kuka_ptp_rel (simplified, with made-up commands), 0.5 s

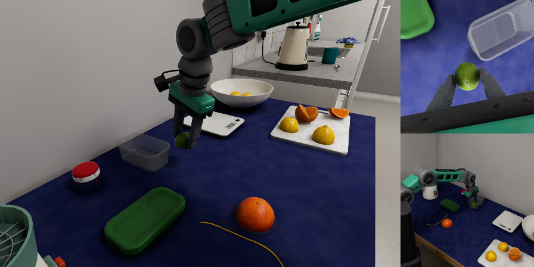R joints 74 43 9 61 0 52 -90, 243 -646 96, 7 -24 -97, 27 -93 25, 48. Torso joints 491. Camera 457 -169 388, -42 -77 -47, -87 49 -2

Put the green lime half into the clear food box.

PTP_REL {A1 -2.41, A2 21.56, A3 -9.52, A4 -25.37, A5 -3.29, A6 7.10, A7 -2.00}
GRIP(43.1)
